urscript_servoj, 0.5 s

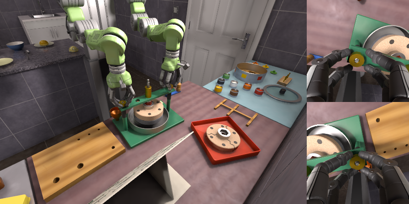R joints 5 4 84 13 45 -127 148, 565 -237 186, -1 1 -100, -31 -95 0, 10, tips 18 -17 147, 18 9 145, -18 12 146, -18 -6 146. L joints -19 22 57 26 133 131 -110, 594 22 189, 1 -1 -100, 14 -99 1, 28, tips 19 22 146, 18 -21 147, -18 -18 146, -18 22 147. Torso joints 821. Base. Camera 1062 -488 590, -61 52 -59, 65 76 1
servoj([0.0834, 0.0638, 1.4618, 0.2321, 0.7884, -2.2082, 2.5818]) # right
rq_move(234) # right
set_thumb([0.018, -0.017, 0.147]) # right
set_index([0.018, 0.009, 0.145]) # right
set_middle([-0.018, 0.012, 0.146]) # right
set_ring([-0.018, -0.006, 0.146]) # right
servoj([-0.3265, 0.3753, 0.9865, 0.4597, 2.3181, 2.2798, -1.9282]) # left
rq_move(199) # left
set_thumb([0.019, 0.022, 0.146]) # left
set_index([0.018, -0.021, 0.147]) # left
set_middle([-0.018, -0.018, 0.146]) # left
set_ring([-0.018, 0.022, 0.147]) # left
set_torso([0.821])
set_base([0.000, 0.000, 0.0000])

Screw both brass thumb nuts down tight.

servoj([0.0849, 0.0723, 1.4604, 0.2281, 0.7891, -2.2075, 2.5925]) # right
rq_move(176) # right
set_thumb([0.018, -0.024, 0.147]) # right
set_index([0.018, 0.030, 0.147]) # right
set_middle([-0.018, 0.024, 0.146]) # right
set_ring([-0.018, -0.034, 0.146]) # right
servoj([-0.3246, 0.3793, 0.9825, 0.4565, 2.3189, 2.2790, -1.9306]) # left
rq_move(192) # left
set_thumb([0.018, 0.024, 0.147]) # left
set_index([0.018, -0.024, 0.147]) # left
set_middle([-0.018, -0.024, 0.147]) # left
set_ring([-0.018, 0.024, 0.147]) # left
set_base([0.000, 0.000, 0.0006])
